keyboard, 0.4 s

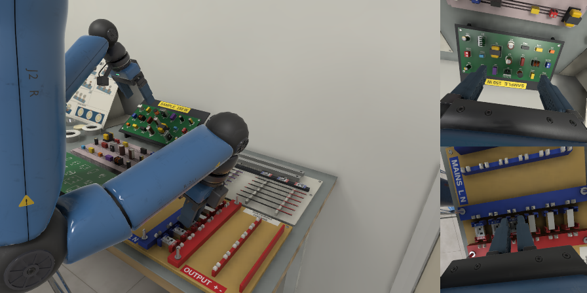R -45 383 501, -29 94 19, 53 0 85, 16. L -255 237 929, 27 87 42, -82 -3 57, 94. Base. Camera 1223, 2 40 92, 100 -5 0

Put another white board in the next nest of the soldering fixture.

R> f2 z15
